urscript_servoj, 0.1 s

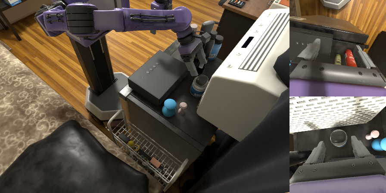R joints 117 7 64 78 67 71 52, 639 29 966, 59 4 -81, 6 -100 0, 74. L joints 163 25 41 123 -12 -76 75, 370 111 999, 0 0 -100, 0 100 0, 94. Torso joints 663. Camera 792 -515 1525, -35 42 -84, 77 64 0
servoj([2.0427, 0.1174, 1.1198, 1.3588, 1.1774, 1.2316, 0.8992]) # right
rq_move(56) # right
servoj([2.8433, 0.4406, 0.7088, 2.1416, -0.2171, -1.3259, 1.3076]) # left
rq_move(0) # left
set_torso([0.663])

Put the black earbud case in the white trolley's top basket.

servoj([1.9871, 0.0744, 1.0984, 1.2839, 1.1587, 1.2138, 0.9260]) # right
